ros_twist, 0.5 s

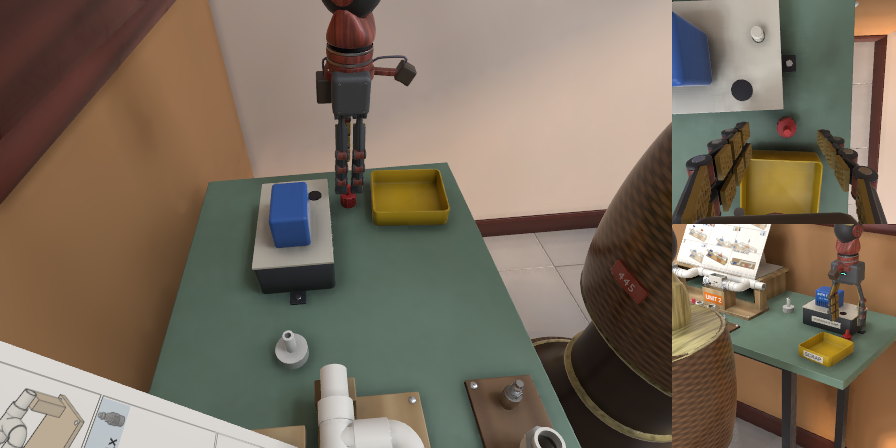R 566 -252 87, 5 -3 -100, -5 -100 2, 77. Camera 623 277 474, -4 -71 -70, -99 11 -5

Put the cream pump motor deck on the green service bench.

twist: {linear: {x: 0.041, y: 0.078, z: 0.056}, angular: {x: -0.21, y: -0.61, z: 0.00}}
gripper: {position: 0.110}
